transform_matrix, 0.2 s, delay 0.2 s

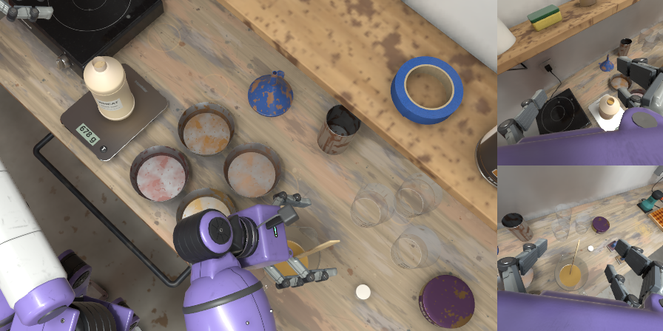R 500 -371 1187, 59 -47 -65, -62 -78 -1, 117. L 507 287 1311, 77 -36 -53, -42 -91 0, 128. Camera 261 -382 2148, 26 18 -95, 68 -73 4
right matrix: 0.508 -0.624 0.594 0.500 -0.412 -0.781 -0.468 -0.371 0.756 -0.007 -0.654 1.187; gripper: 0.117
left matrix: 0.480 -0.420 0.770 0.507 -0.223 -0.908 -0.355 0.287 0.848 -0.002 -0.530 1.311; gripper: 0.128

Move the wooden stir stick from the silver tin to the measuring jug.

right matrix: 0.509 -0.627 0.590 0.498 -0.410 -0.779 -0.475 -0.368 0.757 0.000 -0.653 1.230; gripper: 0.128
left matrix: 0.480 -0.420 0.770 0.506 -0.224 -0.908 -0.355 0.287 0.848 -0.002 -0.530 1.312
